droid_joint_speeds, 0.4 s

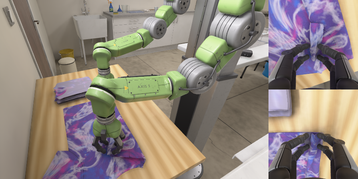R joints -13 -42 81 43 150 98 -23, 391 -123 24, 1 0 -100, -99 -11 -1, 22, tips 19 -19 147, 18 19 147, -18 19 147, -18 -19 147. L joints -2 -17 39 73 39 -117 16, 437 189 24, 0 0 -100, -91 42 0, 22, tips 19 19 147, 18 -19 147, -18 -19 147, -18 19 147. Torso joints 800. Base. Camera 465 533 518, -28 -78 -57, -94 33 1

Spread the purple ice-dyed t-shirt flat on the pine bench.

[0.01, 0.05, -0.02, -0.03, 0.00, 0.00, -0.01, 0.76, 0.000, -0.007, 0.000, 0.000, 0.007, 0.000, 0.000, 0.007, 0.000, 0.000, -0.006, 0.000, -0.01, 0.04, -0.01, -0.04, -0.01, 0.01, 0.00, 0.76, 0.000, 0.007, 0.000, 0.000, -0.006, 0.000, 0.000, -0.007, 0.000, 0.000, 0.007, 0.000, 0.000, 0.000, 0.000, 0.000]
